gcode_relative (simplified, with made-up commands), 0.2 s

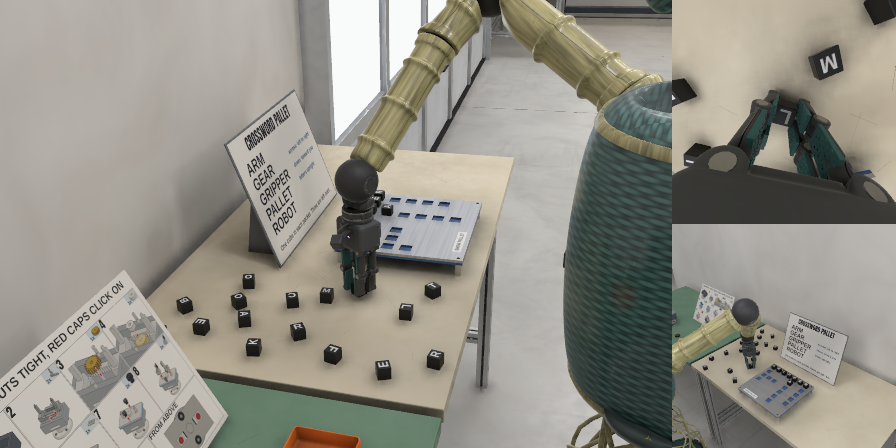R 638 -45 30, 0 1 -100, 93 -36 0, 24. Base. Camera -72 1139 833, 49 -76 -43, -85 -52 -4

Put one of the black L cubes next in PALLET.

G91 G1 X0.6 Y-3.2 Z24.5 A0.1 B0.0 C1.0 S1.0
